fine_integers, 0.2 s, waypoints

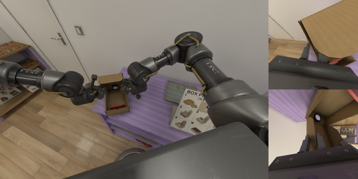R 563 -64 221, 75 23 -62, -52 78 -34, 23. L 566 90 221, 75 -25 -62, -54 -77 -34, 23. Base. Head -15 50. Camera 124 -20 679, 62 -17 -76, -26 -97 0
56287,-6388,22123,-8143,20838,-831,2348,56634,9019,22068,-25716,10447,-13423,2340,0,0,0,-2606,8714

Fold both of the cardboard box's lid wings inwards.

54740,-6181,20125,-8104,19992,-1441,2050,55129,8976,20068,-24666,10368,-14315,2307,18,0,-2,-2604,8712
